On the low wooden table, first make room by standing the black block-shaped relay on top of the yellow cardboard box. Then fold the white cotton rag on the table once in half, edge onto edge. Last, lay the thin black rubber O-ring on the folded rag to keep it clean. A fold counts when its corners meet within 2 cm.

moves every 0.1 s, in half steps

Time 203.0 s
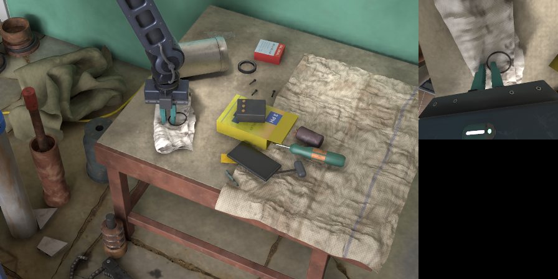C547 R474808554500600500600500495013e429635531

R500500500500500500495
hold
hold
hold
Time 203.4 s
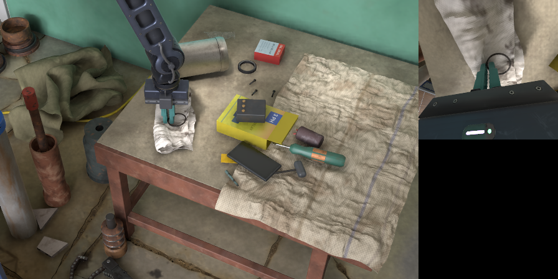C547 R474808554500600500600500495006e429635531

R500500500500500500495
hold
hold
hold
hold
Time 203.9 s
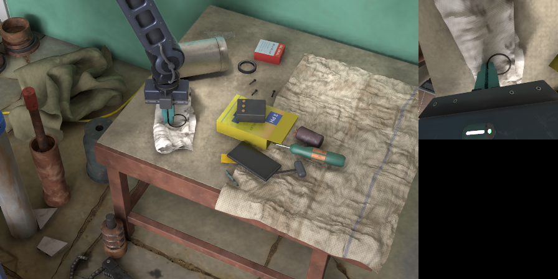C547 R474808554500600500600500495003e429635531

R500492500
R500484500
R500472500
R500468500
